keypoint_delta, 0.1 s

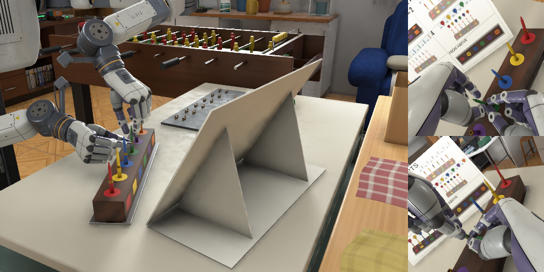R -182 374 823, 94 28 17, 18 0 -98, 0, tips 15 39 123, 17 52 125, 6 44 65, -10 42 57, -21 41 52. L -171 340 827, 1 100 -1, -82 2 58, 4, tips 15 -33 124, 15 -60 126, 6 -44 74, -10 -40 66, -21 -39 59. Base. Camera 448, 0 40 92, 100 0 0

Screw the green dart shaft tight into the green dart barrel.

R501501500500499505502499496t501504499i501494498m500500500r500500500l500500500 L500501499500500491500500513t501500500i500500500m500500500r500500500l499500500
